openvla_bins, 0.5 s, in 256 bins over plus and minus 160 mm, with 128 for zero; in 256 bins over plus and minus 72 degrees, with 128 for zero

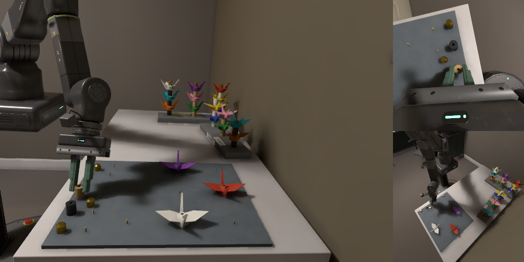R -275 131 654, -7 99 -12, -100 -7 1, 20. Base. Camera 381, 7 -95 -31

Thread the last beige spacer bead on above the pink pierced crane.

162 75 152 129 115 124 0 128 128 128
